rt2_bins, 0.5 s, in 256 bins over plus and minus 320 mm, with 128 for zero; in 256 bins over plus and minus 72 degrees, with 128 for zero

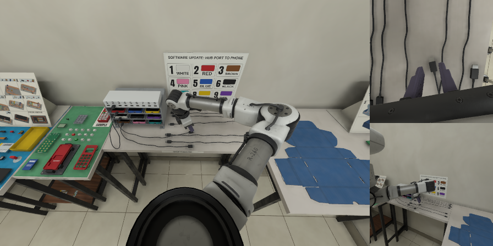R 720 -33 49, 10 -32 -94, -96 -29 0, 30. Base. Head 0 49. Camera 248 0 619, 66 0 -75, 0 -100 0

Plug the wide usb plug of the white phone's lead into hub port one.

0 129 128 118 128 128 128 198 128 128 128 128 128
